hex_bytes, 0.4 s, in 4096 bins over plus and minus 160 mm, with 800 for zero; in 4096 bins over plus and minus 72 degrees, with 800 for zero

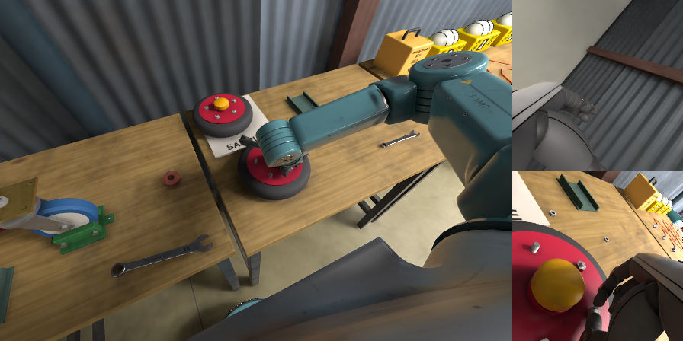R 100 479 354, 0 100 0, 68 0 74, 2, tips 17 34 107, 20 59 108, 6 43 71. L -552 -96 72, -34 -2 94, 91 26 34, 96, tips 15 12 123, 21 -106 124, 4 -106 125. Base. Head -25 54. Camera 534, 0 81 59, 100 0 0

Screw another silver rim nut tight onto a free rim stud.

8108147FA80280331EFA280C8377F87F27D98028007FF82C800800800800800800000800800800800800800800800800800800800800800
